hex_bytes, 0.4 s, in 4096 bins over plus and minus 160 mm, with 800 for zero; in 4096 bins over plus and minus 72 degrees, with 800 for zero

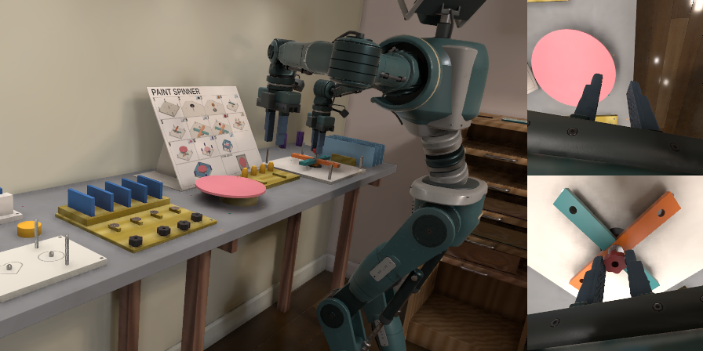R 219 315 1638, 0 100 0, 43 0 -90, 26. L 49 210 1175, 0 100 1, 64 0 -77, 32. Base. Camera 389, 3 25 97, 99 -10 0

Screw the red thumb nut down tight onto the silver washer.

8058018A07FF8047E5DA7800800800800800800B60800800800
